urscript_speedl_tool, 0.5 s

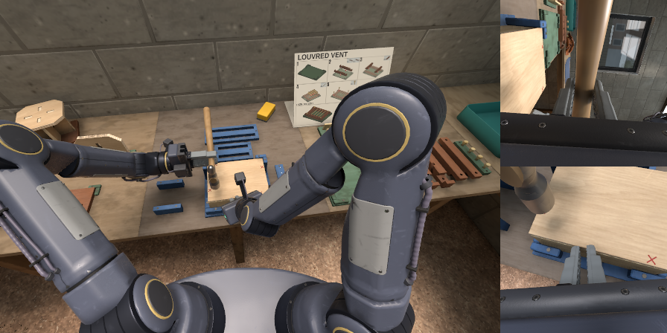R -46 616 326, -31 74 59, 89 0 46, 8. L -113 526 424, 99 0 13, 0 -100 -1, 22. Base. Head 0 53. Camera 700, 0 80 60, 100 0 0

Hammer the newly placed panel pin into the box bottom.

speedl(in_tool([0.000, 0.000, -0.001, 0.00, 0.00, 0.00]), a=5) # right
rq_move(234) # right
speedl(in_tool([-0.059, 0.061, -0.019, 0.06, 0.01, -0.50]), a=5) # left
rq_move(255) # left
set_base([0.000, 0.000, 0.000])
set_head([0.00, 0.00])
